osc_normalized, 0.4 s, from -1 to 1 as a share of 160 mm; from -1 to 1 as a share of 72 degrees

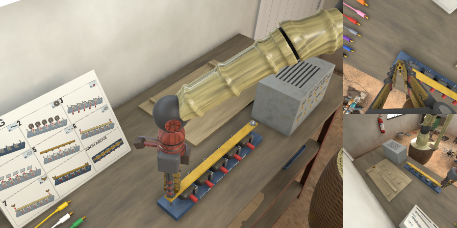R 354 580 953, 0 0 -100, 69 -72 0, 15. Base. Camera -98 910 1740, 60 -44 -67, -59 -81 0

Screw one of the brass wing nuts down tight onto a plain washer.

[-0.019, -0.004, -0.001, 0.000, 0.000, 0.000, 0.86, 0.000, 0.000, 0.000]
